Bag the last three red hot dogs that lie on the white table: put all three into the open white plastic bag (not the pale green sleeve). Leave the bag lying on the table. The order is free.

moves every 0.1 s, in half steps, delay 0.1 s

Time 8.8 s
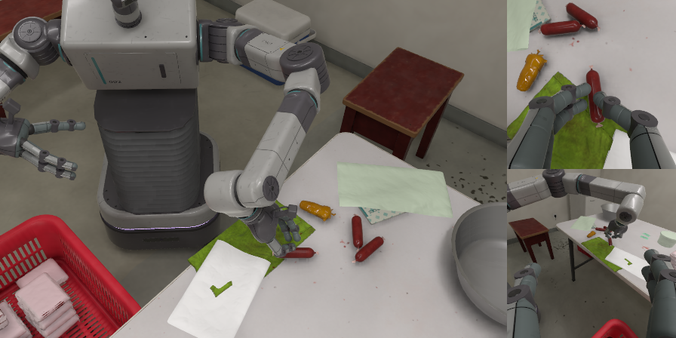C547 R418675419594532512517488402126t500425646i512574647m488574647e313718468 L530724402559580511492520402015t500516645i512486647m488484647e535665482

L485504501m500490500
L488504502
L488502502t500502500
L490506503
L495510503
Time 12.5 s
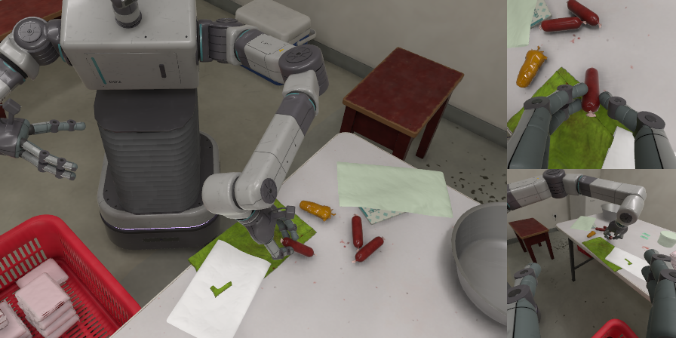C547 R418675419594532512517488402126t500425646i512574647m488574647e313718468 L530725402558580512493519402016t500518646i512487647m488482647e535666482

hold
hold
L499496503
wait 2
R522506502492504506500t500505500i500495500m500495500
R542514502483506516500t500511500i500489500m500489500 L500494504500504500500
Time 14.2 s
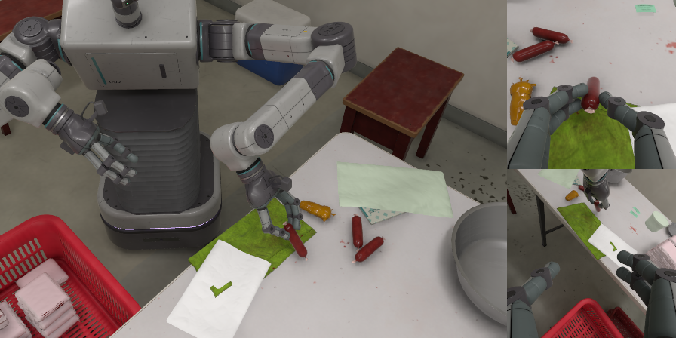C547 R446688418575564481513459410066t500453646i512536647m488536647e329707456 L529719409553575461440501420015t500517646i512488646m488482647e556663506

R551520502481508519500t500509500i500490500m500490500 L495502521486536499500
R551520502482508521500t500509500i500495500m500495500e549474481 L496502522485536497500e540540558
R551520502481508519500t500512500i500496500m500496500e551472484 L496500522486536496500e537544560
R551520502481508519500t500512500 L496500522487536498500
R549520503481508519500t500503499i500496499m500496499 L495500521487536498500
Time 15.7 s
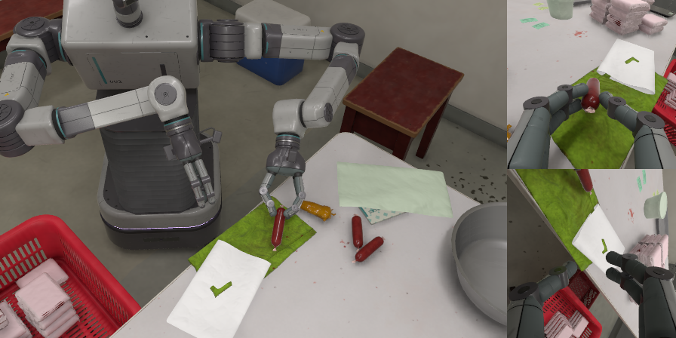C547 R483708417536573442523433430036t500473646i512526647m488526647e368692450 L526723423490549413401492506015t500518646i512488646m488482647e571694558

R533524503494502506500 L497500520485538497500t500497499i500499500m500505499e490522533
R533524503494502506500 L497500520485534497500t500496499i500501500m500506498e491526525
R530524502494504506500 L498500517486534499500t500495498m500507498
R530522502492504506500 L497502515487536498500m500506498
R530522502492502506500 L495500516486536496500m500507498e496520505
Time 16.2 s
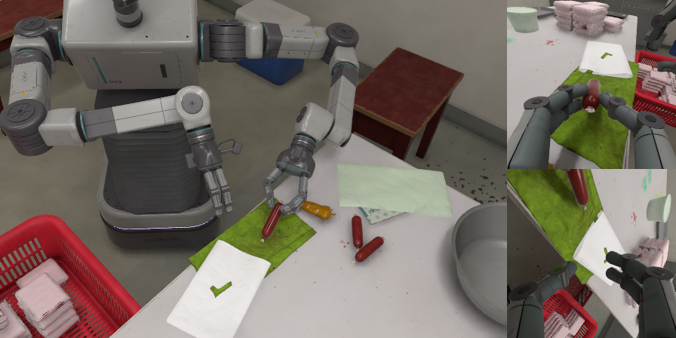C547 R492715417530572437525430433036t500473646i512526647m488526647e379692452 L525724427463539415408496538015t500517645i512488646m488482647e568701568

R522516502 L493496513487526498500t500494498i500502499e498510501
R505504502498500501500 L495494507t500493498i500503499m500508497
R498498501 Lm500509497
hold
Lt500492497m500510497
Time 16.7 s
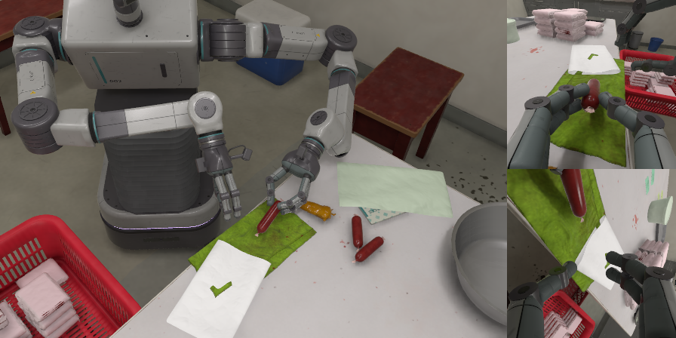C547 R496718416527570434527429435036t500473646i512526647m488526647e385692453 L524724429452534419414500551014t500517645i512490645m488483647e567704570

hold
R497496504
R496494505 L496494502
hold
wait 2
R502516487500502500500
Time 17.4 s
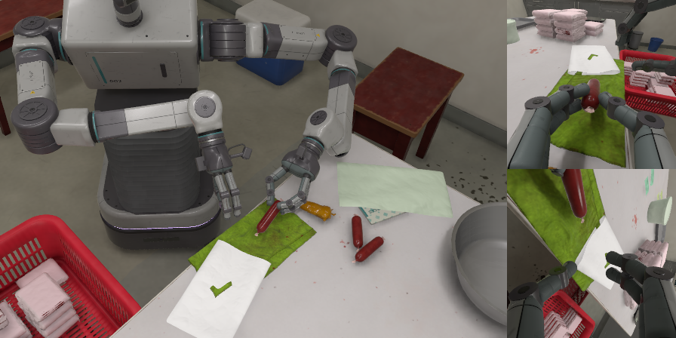C547 R496718417527570434527429435036t500473646i512526647m488526647e385692453 L524724429452534419414500551014t500517645i512490645m488483647e567704570

R506534474
R509544466501504502500 L496496502
R507540467e514512506
R500528470
R493514474
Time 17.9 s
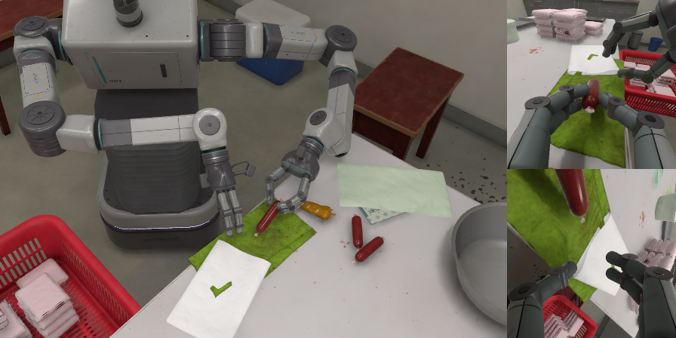C547 R498727409525571434526430434036t500473646i512526647m488526647e387696454 L524724429452534419414500551014t500517645i512490645m488483647e568704570

R490504478
R490500481
R492496481
R495496482
R501496481499496498500
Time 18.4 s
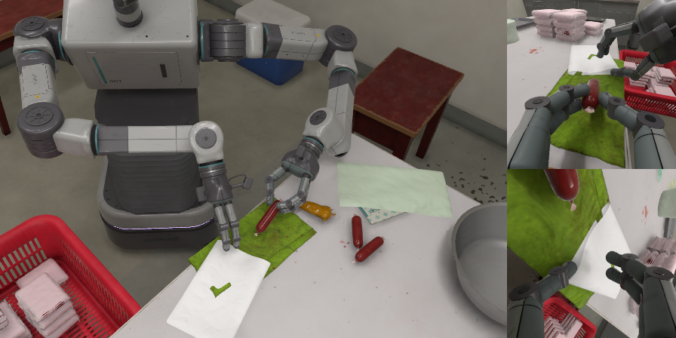C547 R496729404525571434526430434036t500473646i512526647m488526647e386696454 L524724429452534419414500551014t500517645i512490645m488483647e567704570

R507494480499492498500
R517490477500482500500
R525488480500472500500
R530484479500466500500e504490500
R527484483499468498500e507490501
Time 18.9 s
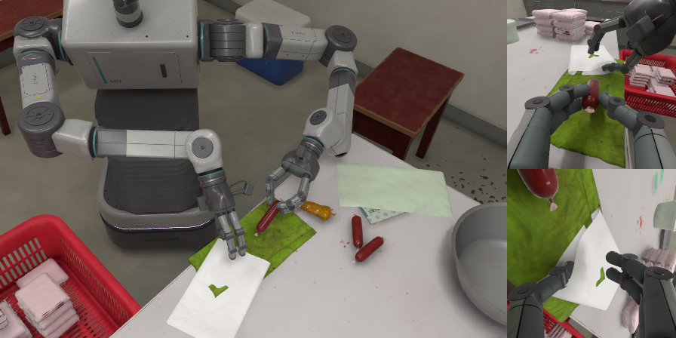C547 R500728398533571438534430438036t500473646i512526647m488526647e386696454 L524724429452534419414500551014t500517645i512490645m488483647e567704570

R518488491499480498500
hold
hold
hold
hold
R496496502
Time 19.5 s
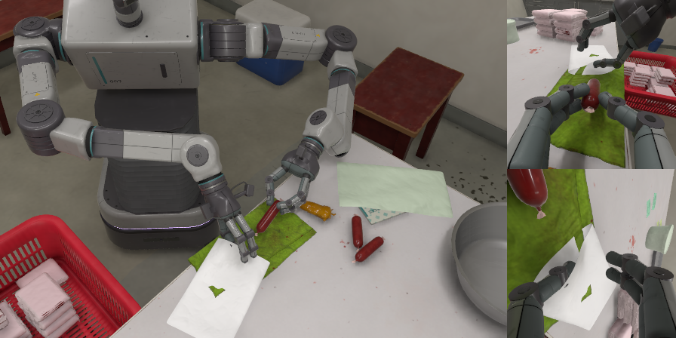C547 R504726395543571444543429444036t500473646i512526647m488526647e387694454 L524724429452534419414500551014t500517645i512490645m488483647e567704570

hold
R496498502
R496498502
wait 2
R496496500t500506500i500495500m500495500
R495498498
R494500497t500506500i500495500m500495500
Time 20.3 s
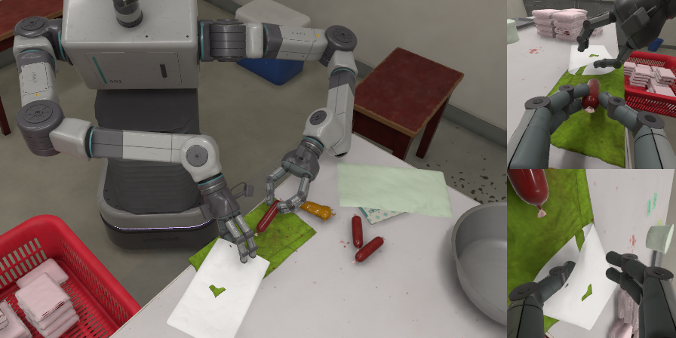C547 R504727395543571443543429444031t500476646i512524647m488524647e386694454 L524724429452534419414500551014t500517645i512490645m488483647e567704570

R494500497t500506500i500495500m500495500
R494500497t500506500i500495500m500495500
R495500498t500506500i500495500m500495500
R494500501t500506500i500495500m500495500
R496498505t500506500i500495500m500495500
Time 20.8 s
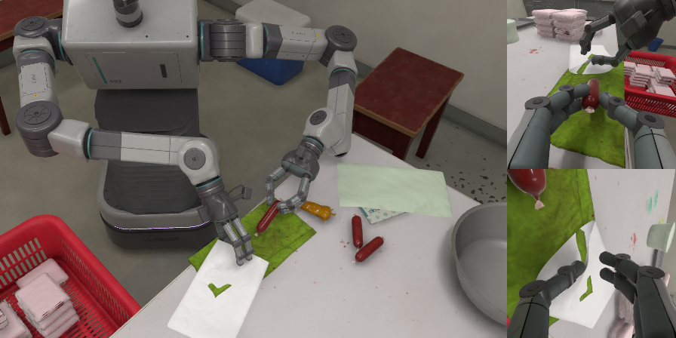C547 R503728394543571443543429444016t500484646i512517647m488517647e385695454 L524724429452534419414500551014t500517645i512490645m488483647e567704570

R497498506t500506500i500495500m500495500
R495500507t500506500i500495500m500495500
R494500506t500506500i500495500m500495500
R496498505t500506500i500495500m500495500
R496498505t500506500i500495500m500495500
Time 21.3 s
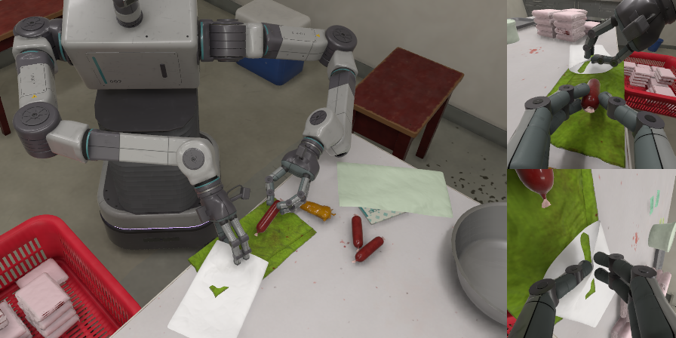C547 R502728395543571443543429444000t500494646i512509647m488509647e384696453 L524724429452534419414500551014t500517645i512490645m488483647e567704570

Ri500495500m500495500
Ri500494499m500494499
R496494502502500499500i500493499m500493499
R496482502502504495500t500506497i500495498m500496498
R496470500502510487500t500511494i500492496m500492496
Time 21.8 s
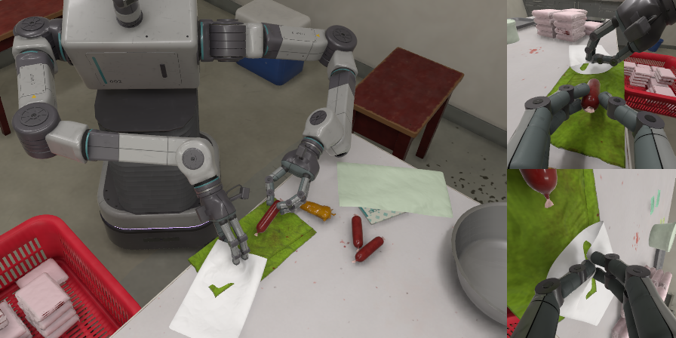C547 R502729395543571444543429443000t500495647i512507648m488507648e384696453 L524724429452534419414500551014t500517645i512490645m488483647e567704570

R495466498503512485500t500516492i500488494m500488494
R493466499503514485500t500516491i500487494m500487494
R493466499503514485500t500516492
R496468500504512486500
R497478499502506492500e503494501
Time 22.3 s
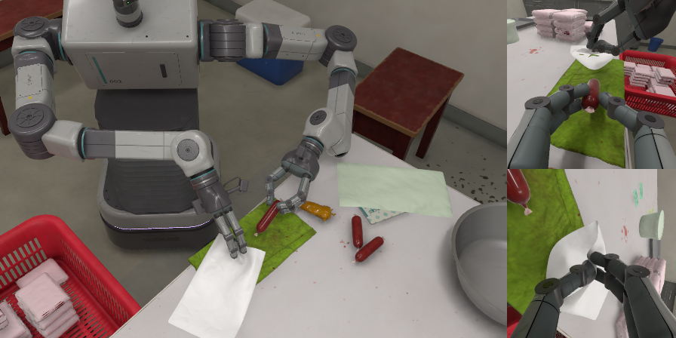C547 R501720394545567441525427437000t500497646i512506648m488506647e382696453 L524724429452534419414500551014t500517645i512490645m488483647e567704570

hold
hold
R497496504
Lm500511496
hold
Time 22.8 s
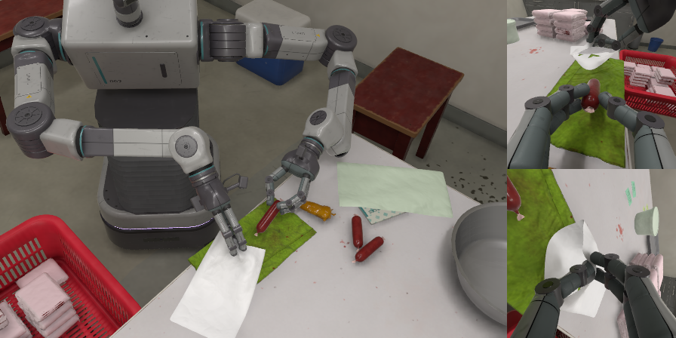C547 R501719394546566441523427436000t500497646i512506648m488506647e382695453 L524724429452534419414500551013t500517645i512490645m488483647e567704570

hold
R498492501 L487492493499494498500
R498488501 L475490486499488498500e512464475
R499486503499502498500 L468488483500486500500
R498488505 L468488483500486500500
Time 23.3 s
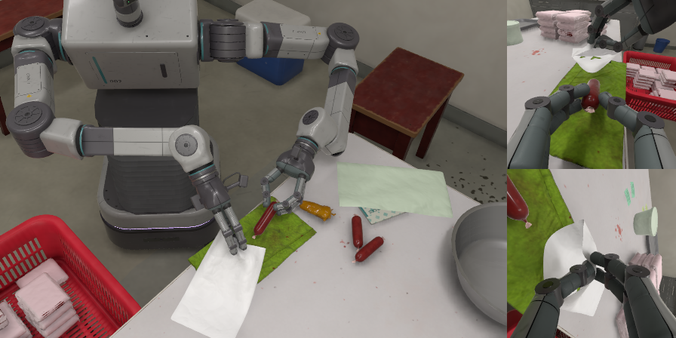C547 R501717394546566440522426436000t500497646i512506648m488506647e382694453 L520723426458534416411500545013t500517645i512490645m488483647e569699567

R500490504 L467488481500486500500
R499488503 L468488483500486500500
L479490491
R497494504 L492492498
hold
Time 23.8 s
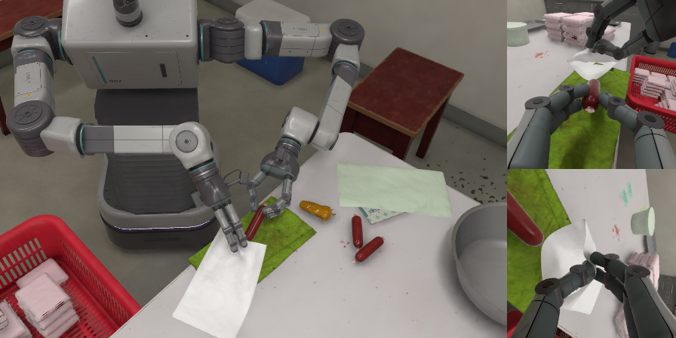C547 R501716394546566440522426436000t500497646i512506648m488506647e382694453 L515721422465534413407500537013t500517645i512490645m488483647e571693561

hold
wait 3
L497482499496498502500
L496472493493498504500
L487480475
L477498458
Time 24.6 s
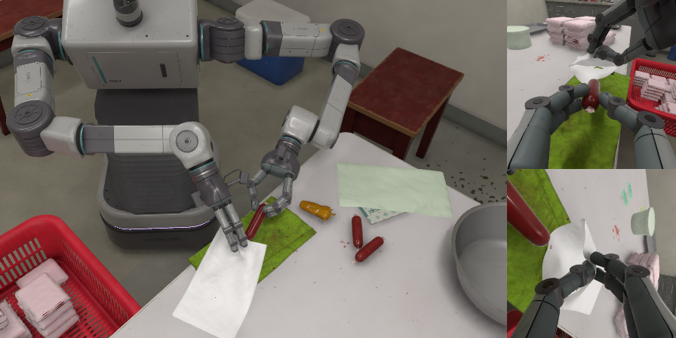C547 R501715395546566440522426436000t500497646i512506648m488506647e382694453 L515718421465531412407500537013t500517645i512490645m488483647e571693558

L472510447
L473516446
L474514448
L474512452
L476510456497500499500
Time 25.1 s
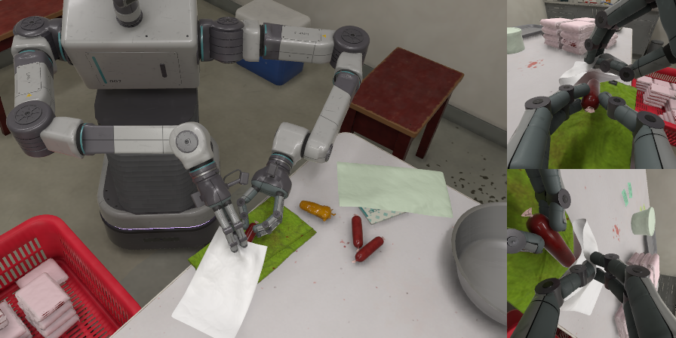C547 R501716394546566440522426436000t500497646i512506648m488506647e382694453 L509722408465531412407500537013t500517645i512490645m488483647e572689543

L478508459496500500500
L480510467494502501500
L484512475492504502500i500503499m500508498
L485514481490502503500
L487514484491500505500
